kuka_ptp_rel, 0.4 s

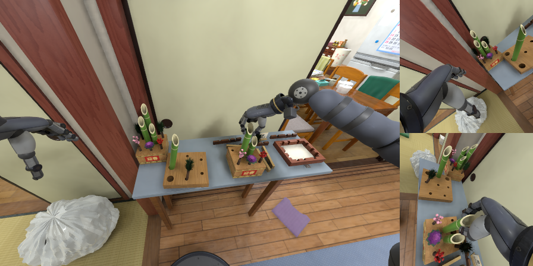R joints 82 61 -71 100 101 -67 -20, 549 -220 235, 0 0 -100, 53 85 0, 20, tips 14 29 124, 24 63 125, 6 63 125, -10 43 56, -22 42 50. L joints 99 93 -63 136 90 -89 42, 377 360 331, 0 0 -100, -100 0 0, 96, tips 15 12 123, 21 -106 124, 4 -106 125, -13 -107 122, -28 -104 102. Torso joints 638. Camera 143 10 601, 74 -4 -67, -5 -100 1

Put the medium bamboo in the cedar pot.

R: PTP_REL {A1 -1.25, A2 0.17, A3 -0.25, A4 0.14, A5 -0.55, A6 1.17, A7 -0.48}
R: GRIP(5.1)
